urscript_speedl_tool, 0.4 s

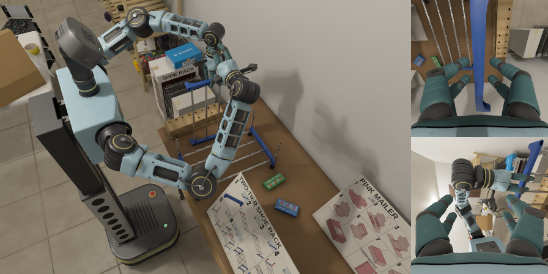R 40 649 800, -32 26 91, 21 96 -20, 89, tips 18 -53 131, 19 52 131, -19 53 131, -19 -53 131. L 27 849 928, 0 100 -2, -36 1 93, 34, tips 19 25 131, 19 -25 131, -19 -25 131, -19 24 131. Base. Camera 1273, -1 81 59, 100 1 0

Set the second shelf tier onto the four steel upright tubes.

speedl(in_tool([0.030, 0.109, 0.075, 0.12, -0.16, 0.42]), a=5) # right
rq_move(51) # right
set_thumb([0.000, 0.000, 0.000]) # right
set_index([0.000, 0.000, 0.000]) # right
set_middle([0.000, 0.000, 0.000]) # right
set_ring([0.000, 0.000, 0.000]) # right
speedl(in_tool([-0.002, 0.010, -0.076, 0.00, 0.00, 0.00]), a=5) # left
rq_move(178) # left
set_thumb([0.000, 0.000, 0.000]) # left
set_index([0.000, 0.000, 0.000]) # left
set_middle([0.000, 0.000, 0.000]) # left
set_ring([0.000, 0.000, 0.000]) # left
set_base([0.000, 0.000, 0.000])
